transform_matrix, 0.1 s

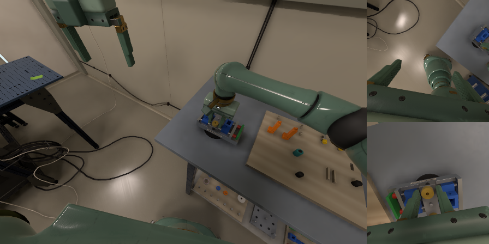R 514 -50 91, 1 0 -100, 36 93 0, 34. L 444 259 358, 0 0 -100, 0 -100 0, 110. Base. Camera 162 14 514, 61 12 -78, 19 -98 0
right matrix: -0.933 0.359 0.005 0.514 0.359 0.933 -0.002 -0.050 -0.006 0.000 -1.000 0.091; gripper: 0.034
left matrix: 1.000 -0.001 0.002 0.444 -0.001 -1.000 0.000 0.259 0.002 0.000 -1.000 0.358; gripper: 0.110
base: 0.000 0.000 0.000

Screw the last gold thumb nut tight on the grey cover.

right matrix: -0.998 0.070 0.005 0.513 0.070 0.998 -0.001 -0.050 -0.005 0.000 -1.000 0.092; gripper: 0.000
left matrix: 1.000 0.000 0.002 0.444 0.000 -1.000 0.000 0.259 0.002 0.000 -1.000 0.358
